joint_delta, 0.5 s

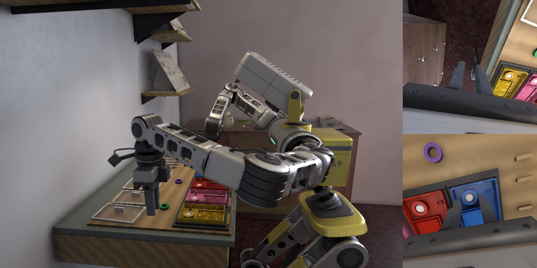R joints 127 39 -124 128 -84 70 85, 371 -161 56, 19 -9 -98, -7 -99 8, 35. L joints 107 56 -91 88 -81 103 29, 469 323 142, 0 0 -100, -7 -100 0, 22. Torso joints 276. Base. Camera 296 911 479, 8 -97 -24, -100 -8 -2

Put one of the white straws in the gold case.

R502543521369575553327482 B500500500
